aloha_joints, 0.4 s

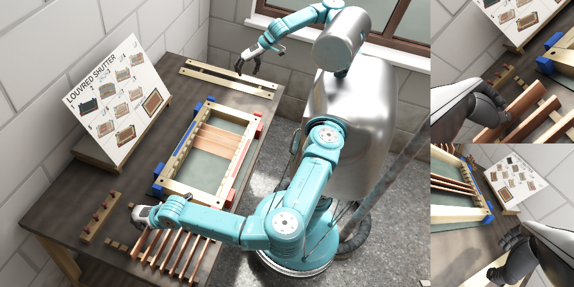R joints 114 76 -105 134 71 -54 35, 442 -240 122, 0 0 -100, 86 50 0, 49, tips 15 14 124, 21 79 126, 4 79 125. L joints 104 88 -105 89 90 -41 1, 504 551 61, 1 0 -100, -100 1 -1, 2, tips 15 -39 124, 21 -56 125, 4 -57 125. Torso joints 232. Base. Camera 192 948 1040, 19 -62 -76, -93 -36 7
[1.811, 1.544, -1.827, 1.556, 1.572, -0.709, 0.009, 0.02, 0.015, -0.039, 0.124, 0.021, -0.056, 0.125, 0.004, -0.057, 0.125, 1.997, 1.327, -1.833, 2.346, 1.235, -0.946, 0.607, 0.51, 0.015, 0.014, 0.124, 0.021, 0.079, 0.126, 0.004, 0.079, 0.125, 0.232, 0.000, 0.000, 0.000]

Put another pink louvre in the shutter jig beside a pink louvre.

[1.882, 1.523, -1.698, 1.689, 1.577, -0.987, -0.001, 0.00, 0.017, -0.055, 0.118, 0.020, -0.046, 0.121, 0.005, -0.052, 0.123, 1.997, 1.327, -1.833, 2.345, 1.234, -0.946, 0.607, 0.52, 0.016, 0.014, 0.124, 0.021, 0.078, 0.126, 0.004, 0.078, 0.125, 0.232, 0.000, 0.000, 0.000]
